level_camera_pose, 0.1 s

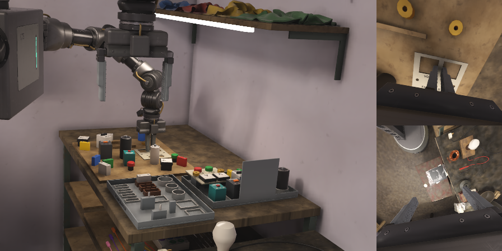R -91 180 911, 0 100 0, 95 0 30, 110. L -118 604 1920, 0 100 0, 91 0 41, 9. Camera 628, 2 25 97, 100 -7 0
R477545478500600500595500530110 L470651730500600500591500541009

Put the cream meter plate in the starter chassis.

L470647730501600500591500541000
